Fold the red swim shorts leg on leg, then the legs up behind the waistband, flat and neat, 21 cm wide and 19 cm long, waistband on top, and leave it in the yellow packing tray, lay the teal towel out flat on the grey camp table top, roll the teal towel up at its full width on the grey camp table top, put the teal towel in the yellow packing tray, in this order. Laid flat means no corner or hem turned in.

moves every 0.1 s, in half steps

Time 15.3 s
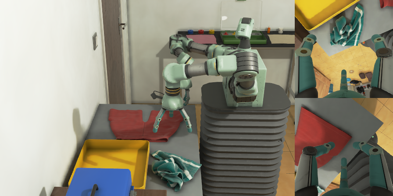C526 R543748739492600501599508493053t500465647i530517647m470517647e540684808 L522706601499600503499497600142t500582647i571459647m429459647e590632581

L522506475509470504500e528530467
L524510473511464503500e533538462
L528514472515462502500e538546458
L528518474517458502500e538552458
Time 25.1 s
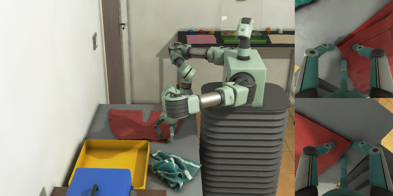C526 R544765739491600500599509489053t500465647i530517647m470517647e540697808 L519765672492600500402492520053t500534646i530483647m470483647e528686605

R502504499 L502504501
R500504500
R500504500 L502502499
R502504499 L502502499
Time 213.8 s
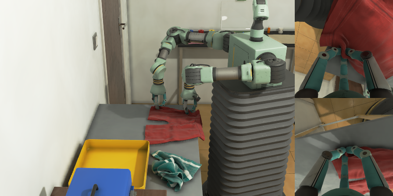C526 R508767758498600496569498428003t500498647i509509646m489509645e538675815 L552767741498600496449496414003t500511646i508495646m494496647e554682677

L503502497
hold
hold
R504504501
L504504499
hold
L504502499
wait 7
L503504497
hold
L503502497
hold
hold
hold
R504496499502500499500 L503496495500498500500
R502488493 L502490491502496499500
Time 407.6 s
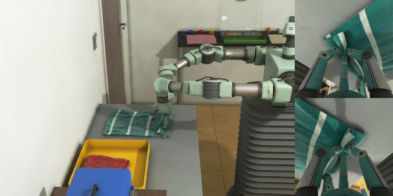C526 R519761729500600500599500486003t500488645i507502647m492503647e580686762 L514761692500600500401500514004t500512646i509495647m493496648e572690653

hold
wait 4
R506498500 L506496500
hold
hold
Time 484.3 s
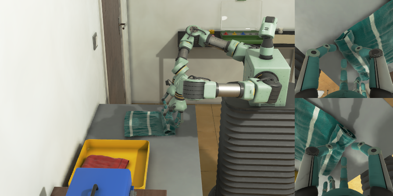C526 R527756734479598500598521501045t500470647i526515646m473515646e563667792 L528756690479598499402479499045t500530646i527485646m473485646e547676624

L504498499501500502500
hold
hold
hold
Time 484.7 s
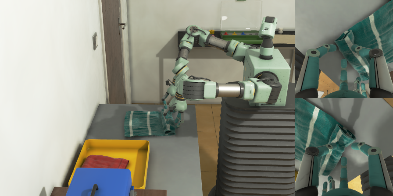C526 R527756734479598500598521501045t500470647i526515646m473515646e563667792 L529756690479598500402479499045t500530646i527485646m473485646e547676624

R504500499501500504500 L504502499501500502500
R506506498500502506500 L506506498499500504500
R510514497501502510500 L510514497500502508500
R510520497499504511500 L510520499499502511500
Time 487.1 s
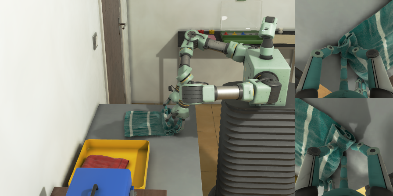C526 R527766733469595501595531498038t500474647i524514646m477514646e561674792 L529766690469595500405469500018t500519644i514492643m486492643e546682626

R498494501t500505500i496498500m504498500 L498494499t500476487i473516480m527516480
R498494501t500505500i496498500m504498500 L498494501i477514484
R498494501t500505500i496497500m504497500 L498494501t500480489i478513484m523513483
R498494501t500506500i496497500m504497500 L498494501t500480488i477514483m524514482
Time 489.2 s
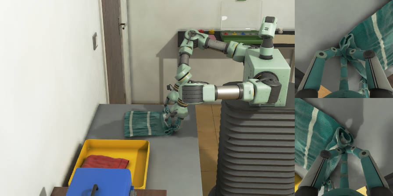C526 R525764733469595500595531498005t500493648i509508648m491507647e561673791 L527764690469595500405469500007t500514643i509495642m490495642e547681625

R502494501499500496500 L502494499501502496500
R502490501500502492500 L502488499500500492500
R504486501500502485500e500488492 L501484498500500485500e500490500
R506482500501500481500 L501482498501500479500
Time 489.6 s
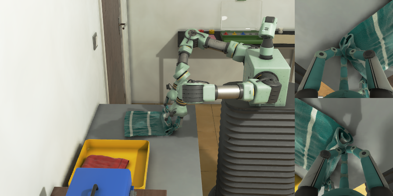C526 R526763733475597501597525497005t500493648i509508648m491507647e561672791 L528763690475597500403475501007t500514643i509494642m490495642e547680625

R508480500500500477500 L504480499502500477500
R510480499500500475500 L506482498501500475500
R510482499499500473500i465477467 L508484498500500475500
R514486498499500473500 L510488497499502473500
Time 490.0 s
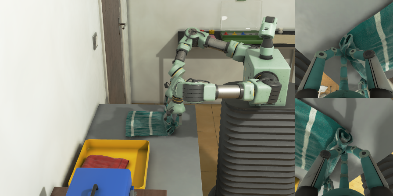C526 R527760733490599500599510497005t500493648i509508648m491508647e561670790 L529760690490599500401490501007t500513643i509494642m490494642e547679624

R518488499499500473500 L512488499499502473500i475515480
R522490498500500475500 L516490498501502473500t500478487
R525490500500500475500 L520490497501500473500m526515479
R524492498499500473500 L520492497500500475500
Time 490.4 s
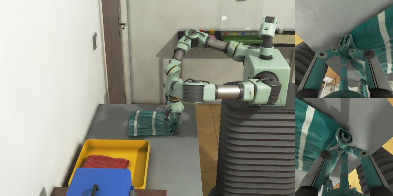C526 R531758733506600500600494497004t500494647i509508648m491508647e561670789 L532759689506600500400506502007t500513643i508494643m490494643e547679624

R522494498499500473500 L518492497500502475500i475515479
R518494499499500473500 L515494500500502475500t500478487
R513496501500500475500 L510496499499502473500
R506496500501500473500 L504498501499500473500
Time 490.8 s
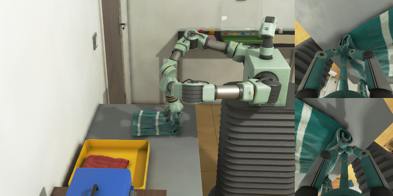C526 R534758733521598499598479497004t500494647i509508648m491508647e560672787 L534758689522598500402522502007t500512643i508493643m490493643e546680626

R498498501501500473500 L498498501501500473500i475516478m527517478
R492498500501500473500 L492498500501500473500
R486500502500500475500 L485498500499500473500i475517478
R482500501500500475500 L482500501499500473500
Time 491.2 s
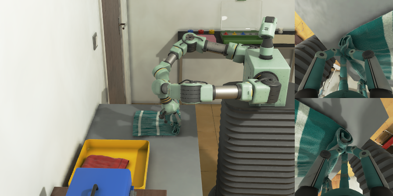C526 R533758733537593499593463497004t500494647i509509648m491508647e557675781 L532758689538593500407538502007t500512643i508493643m490493643e545683630

R480500503500500475500 L480500501499500473500
R480500501500500477500 L480502501500500477500m527517477
R480502501499500482500 L480502501500500484500
R480504501499500488500 L482504501499500490500t500478487
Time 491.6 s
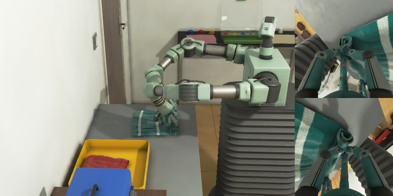C526 R530758733548587499587452497004t500494647i509509648m491508647e554679773 L529759689549587499413549502006t500511643i508493643m490493643e544686638

R482510501500500492500 L482506501500500494500
R482514503 L482510501499500496500
R480516503 L482514501499500496500i474517477
R482514503499500498500 L482514501
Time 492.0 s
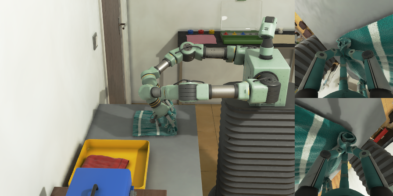C526 R525761734552585499585448497004t500494647i509509648m491508647e553684767 L525761690552585499415552502006t500511643i508493643m490492644e544688643

R486512502 L486510502499500498500i474518477
R494508500 L492506500
hold
Lt500478486m528518477
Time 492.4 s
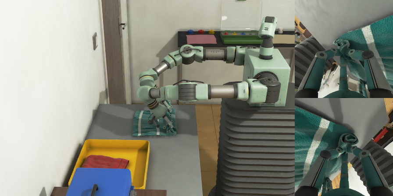C526 R523762734553585498585447498004t500494647i509509648m491508647e552687764 L523762690553585499415553502006t500511643i508493643m490492644e544690647

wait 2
Lm528518476
hold
R502498501
R501496502501498502500 L499496498
R499494502501498504500 L496494499501500504500
R494492502502498508500 L492494500500500506500
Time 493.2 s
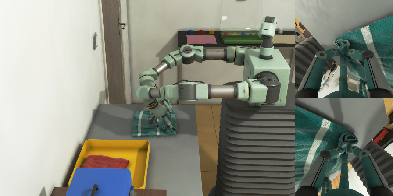C526 R523762734552586499586448498004t500494647i509509648m491508647e552686763 L522762690552586499414552502006t500511643i508493643m490492644e544690647

R490492503501500510500 L487494499500500508500
R488494501501500510500 L487496499500500508500
R488500501501500510500 L485500500500500508500
R490502503501500510500 L490502501500500508500
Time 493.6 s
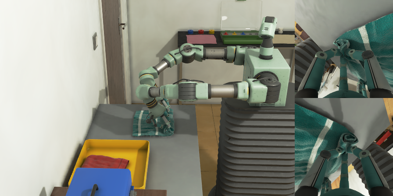C526 R520762734546589500589454498004t500494647i509509648m491508647e552685764 L519762690548588499412548502006t500511643i508493643m490493644e544689647

R494504502 L494504500
hold
hold
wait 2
R502498501501500502500t500529478i466477468m534477468 L502496499499500502500t500479486i475517477m527517477
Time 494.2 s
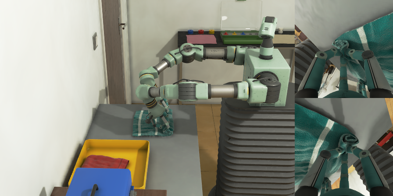C526 R519762734544590499590456498004t500494647i509509648m491508647e552685765 L518763690546589499411546502006t500511643i508493643m490493644e544689647

R501496502499500502500t500516488i478484481m522484481 Lt500489493i485511488m517512487
R501492502499500504500t500491497i502497495m499498495 L500492500499502504500t500508500i505500499m496500499
R501492502500500506500t500481499i517507499m483507499 L500492500500500506500t500520503i519492503m483492503
R502490501500500508500t500475500i520509500m480510500 L500490500501500510500t500521503i521490503m480490503
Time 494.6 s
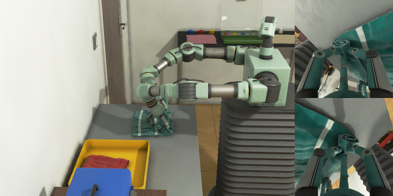C526 R518762734543591499590457498012t500486645i513508645m488507644e553684766 L518762690544590499410544502017t500519644i512492643m487492644e544688647

R502488501501500512500t500477501i520511501m478512502 L502488499499500513500t500517502i520490503m482490503
R504486501500500515500t500489501i509505501m488506501 L504486499500500515500t500506501i508495501m492496501
R506484500501500518500t500498500i502501500m497501500 L506482500500500516500t500500501m498499500
R508482500499500521500m502499500 L508480500501500520500t500498500i499500500
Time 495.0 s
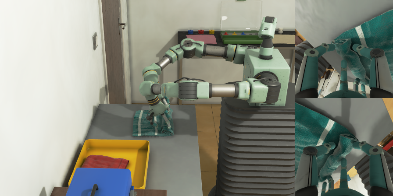C526 R518760735533594500594467498052t500467646i529517646m469517646e554680771 L517760690535594499406535502051t500534647i529483646m471483646e544685642

R508478500500500523500 L511478501500500523500
R512478499500500525500 L513476501500500525500m501500500
R514474498500500525500 L515474500501500527500
R516476500501500527500 L516474500502500529500
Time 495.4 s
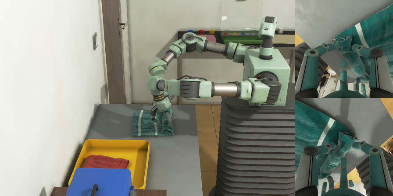C526 R519756734519598500598481498050t500467646i529517646m471516646e556674779 L519756690520598499402520503050t500533647i529483646m472483646e545680635

R518476499500500529500e518478543 L519476501500500531500
R520480499500500531500 L519480501500500531500
R524484498500500531500 L521484501500500531500
R526490497500500531500 L521490501500500531500
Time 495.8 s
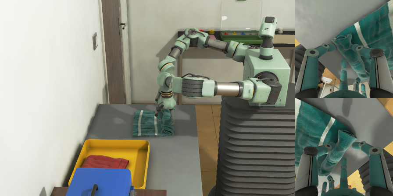C526 R522753734500600500600500498050t500467646i529517646m471516646e560669786 L521753690501600499400501502050t500533647i529483646m472483646e547675629

R528496497500500531500i499500500 L521496501500500531500
R526502497500500531500 L521500501502500531500
R522504496500500529500 L519504501502500529500
R518506497500500525500 L519506501501500527500
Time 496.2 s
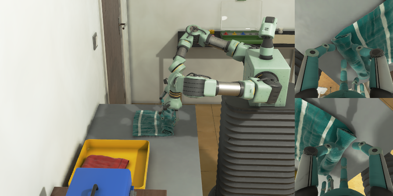C526 R526754734482598501598518498049t500467646i528517646m471516646e563666791 L524754691483599500402483502050t500533647i529483646m472483646e548673626

R514504496500500523500 L515506502500500523500
R510504497500500516500 L511504501501500518500
R508502498499500513500 L507502502501500512500
hold
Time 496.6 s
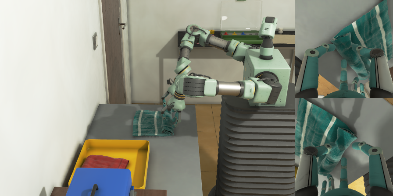C526 R527755733472596500596528498049t500467646i528516646m471516646e563666792 L525755691473596500404473502050t500533647i529483646m472483646e548673625

hold
hold
R503500497501500502500t500503500i497498500m503498500 L506500500499500504500t500496500i497502500m503502500
R507504496502502506500t500504500 L511504501500500506500i496502500
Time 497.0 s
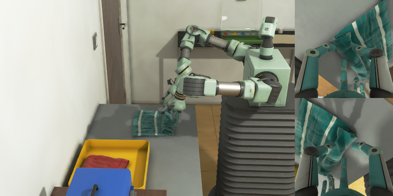C526 R527755733471596500596529498046t500469646i527516646m473516646e563666792 L525755691471596500404471502047t500531647i528484646m473484646e548673626

R511510495501502512500t500499500i500499500m500500501 L515510502499500513500t500499500i499501500m500501500e497500511
R513514494500502516500t500506499i492495498m508496498 L519516503500500516500t500495498i494504498m507504498
R513520494501502520500t500501500i499499500m502499500 L519518503499500521500t500499500i499501500m501501500
R511522495501502520500t500506499i493496498m507496498 L518522504500500523500t500495499i495503499m506503499
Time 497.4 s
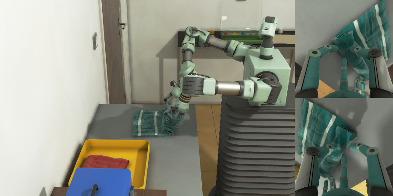C526 R528758732462592502592538497037t500472646i523513646m477513646e562667791 L528758692462592500408462502038t500528646i524487645m477487646e547673628

R507524496501502518500t500499501i502502501m498501501 L511524503501500518500t500492498i490505497m509505497
R503524497500502515500 L507526502502500514500t500501501i501499501m498499501
R499524498 L500524500
R498522499e493516489 L496522501
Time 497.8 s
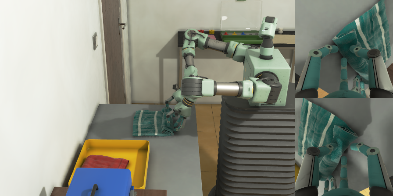C526 R528763732455589502589545496040t500472647i524514646m476514646e561671789 L528763692455589501411455502037t500527647i523487646m477487646e546676630

R496516499e495512495 L494516500m497498501
R496512501i501500500e496508495 L496510501t500501500
Re498508501 L498504501
hold
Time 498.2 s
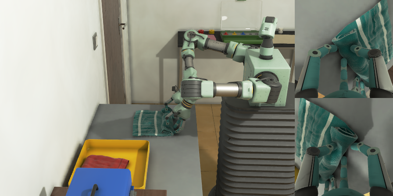C526 R527765732455589502589545496041t500472647i525514646m475514646e560673788 L527765692455589501411455502040t500528647i524486646m475486647e546679631

hold
R502498499
Rt500499500
Rt500504500i497498500m503498500 Lt500496500i497502500m504502500
R500498500t500505500i496498500m504498500 L501496498t500495500i496502500
R501496502i496498500 L499496498t500495500m505503500
R499496502t500505500i496498500m504498500 L499494496t500495500i496503500m505503500
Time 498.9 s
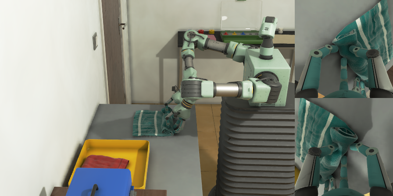C526 R527765732455589502589545496034t500475647i522513646m478513646e560673788 L527765692455589501411455502033t500524647i521487647m479488647e546679631

R499494502t500505500i496498500m504497500 L497494497t500495500i496503500m505503500
R499496502t500505500i496498500m504497500 L497494497t500495500i496503500m505503500
R499494502t500505500i496497500m504497500 L497494497t500495500i496502500m505503500
R499496504t500506500i496497500m504497500 L497494497t500495500i495502500m505503500
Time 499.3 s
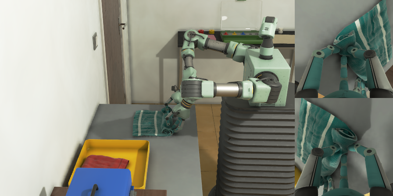C526 R526765732455589502589545496025t500480647i518511647m482510647e560673789 L526764692455589501411455502022t500519647i518490647m484491647e546678630

Rt500506500i496497500m505497500 L497494497t500494500i495503500m505503500
R501496504t500506500i495497500m505497500 L499494496t500494500i495503500m506503500
R499496502t500507499i495497499m506497499 L499494496t500494499i495503499m506503499
R499496502t500504499i494496499m507497499 Lt500494499i494503499m507504498
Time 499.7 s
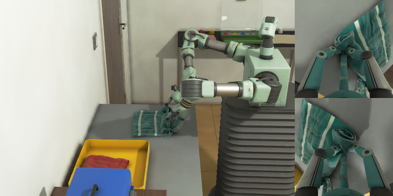C526 R526764733455589502589545496018t500484648i515510648m485509648e560672789 L526764691455589501411455502013t500513647i513492647m487493648e546678629

Rt500503498i494496499m507496499 Lt500493499i494504499m508504498
Ri494495499m503498498 Lm505503498
R502498501t500509496i492494496m510495495 Lt500498499i494505499m503501498
Rt500521490i479487486m524487485 Lt500486493i484510491m518510490
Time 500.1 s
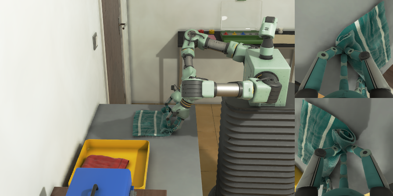C526 R526764733455589502589545496015t500484648i512508648m486507648e561672790 L526764691455589501411455502009t500512648i511493649m488494648e546678629

Rt500530482i468481473m535481473 Lt500476485i472517478m531517477
Rt500532479i466479469m537479468 Lt500468478i464522466m538522466
Rt500530480 Lm537521466
Rm535481469 Li466521468
Ri468480471
R502498501499500498500 L501498498499500498500
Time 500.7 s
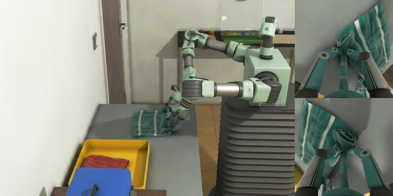C526 R526764733455589502589545496009t500488646i510508646m488506647e561672790 L525763691454589501411454502004t500509647i509494647m490495647e546678629

R502496501499500496500 L501496498499500496500
R502492501499500490500 L501492498500500492500
R502488501500500484500 L502488499500500485500
R504484501501500479500 L504486499499500480500
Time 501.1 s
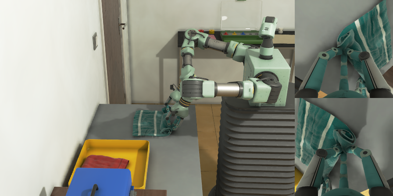C526 R526763733461592502592539497009t500488646i510508646m488506647e561671790 L526762691460592501408460502004t500509647i509494647m490495647e546677628

R506482498500500475500 L506484498500500475500
R506480498499500473500 L506482498499500473500
R508482498498500471500 L506484498500500471500
R510484499498500471500 L508484500500500471500
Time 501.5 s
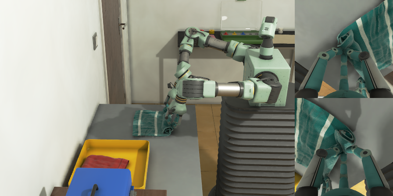C526 R527760733476597501597524497009t500489646i510508646m489506647e562669790 L527760691475597501403475503004t500509647i509494647m490495647e547676626

R512486499498500471500 L512486499500500471500
R514488498499500473500 L515488500498500471500
R518488497499498473500 L516490500498500471500
R520490499498498471500 L518490499498500471500
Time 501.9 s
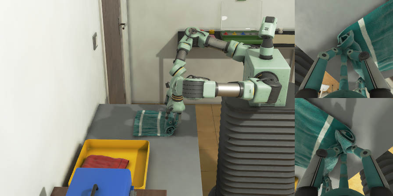C526 R530759732492600500600508497008t500489646i510508646m489506647e561669790 L529759691492600500400492503004t500508647i508494647m491495647e547676626

R520490499498498471500 L520490499501500473500
R520492499498500471500 L520492497501500473500
R520492499499500473500 L518494497499500473500
R516494500499500473500 L514494498498500471500
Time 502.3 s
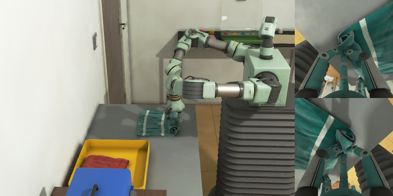C526 R533758732507600499600493497008t500489646i510508646m489506647e561670789 L532758691507600500400507503004t500508647i508494647m491495647e547677626

R510494499500498471500 L510494499498500471500
R504496501500498471500 L504494499498498471500
R498496501500500471500 L498496499499500473500
R492498502499500473500 L492498500499500473500
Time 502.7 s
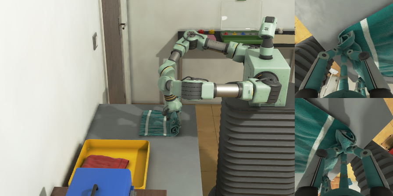C526 R535757732526596499596474498008t500490646i510509646m489506647e559672785 L533757691526597499403526502003t500508646i508494647m491495647e546679629

R486496502499500473500t500527482 L485498500499500473500
R482496503499500473500 L482498501498500471500
R478498502500500471500 L479498499498500471500
R478500502501500475500 L477500500500500475500
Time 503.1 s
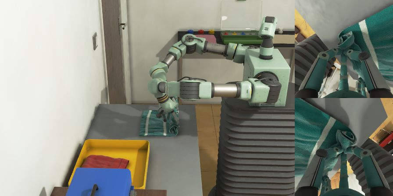C526 R531757732542591499591458498008t500490645i510509646m489506647e556676778 L530757691542591499409542502003t500508646i508494647m491495647e545681635

R476500502501500481500 L475500500501500481500
R478500502499500488500 L475500500501500487500
R476502502 L475504500
R476506502 L474506503
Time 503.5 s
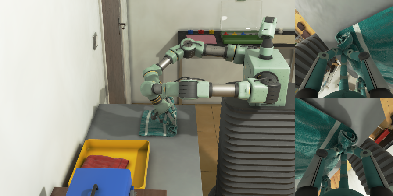C526 R527758733549587498587451499008t500490645i510509646m489506647e554680770 L525758691549587499413549503003t500508646i508494647m491495647e544684642

R474510503501500502500 L473510501499500502500
R476510502 L473512501
R478510502502500506500 L477514500500500506500
R482510503 L482514501
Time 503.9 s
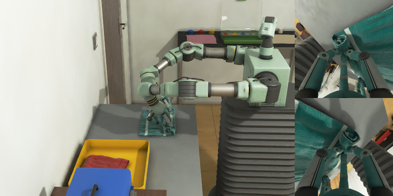C526 R522760733547588498588453499008t500490645i510509646m489506647e553683766 L520760692547588499412547502003t500508646i508494647m491495647e544686647

R488510503502500506500 L487510499500500506500t500472480
R494506502 L494508500
R499502502
hold
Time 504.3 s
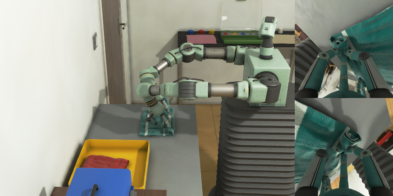C526 R520761733546589499589454498008t500490645i510509646m489506647e552684765 L519761692546589499411546502003t500508646i508493647m491495647e544688649

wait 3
R501496502501500502500 L499498498
R498496501501500504500 L498496499499500504500
R492494502500500508500 L494494500500498506500
R488492501501502510500 L490492501500498508500
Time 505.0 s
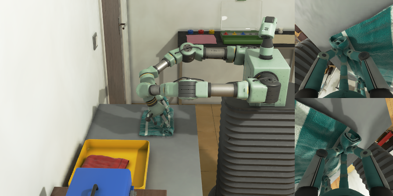C526 R519761733544590499590456498008t500490645i510509646m489506647e552684765 L518761692544590499410544502003t500508646i508493647m491495647e544687649

R486492502501502512500 L485494500500498508500
R486494502502502514500 L484496500499500511500
R486500502500500515500 L485500500499500513500
R486504504499500513500 L488502501499500513500
